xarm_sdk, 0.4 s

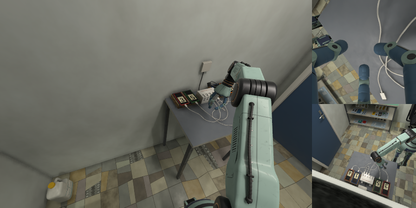R 463 -347 146, -13 40 -91, 29 -86 -43, 42, tips 0 -36 147, 22 13 147, -22 13 147. Base. Camera 50 184 713, 68 -23 -70, -32 -95 0
arm.set_servo_cartesian([462.6, -347.0, 146.1, -154.8, -0.2, 18.8])
arm.set_gripper_position(249)
arm.move_thumb(0.0, -35.5, 146.8)
arm.move_index(22.0, 12.7, 147.2)
arm.move_middle(-22.0, 12.8, 147.2)
base.move(0.0, 0.0, 0.0)

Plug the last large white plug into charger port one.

arm.set_servo_cartesian([440.7, -377.0, 144.8, -154.3, 0.3, 53.1])
arm.set_gripper_position(115)
arm.move_thumb(0.0, -22.8, 145.9)
arm.move_index(14.7, 8.3, 145.1)
arm.move_middle(-14.6, 8.4, 145.1)
base.move(0.0, -0.1, 0.0)
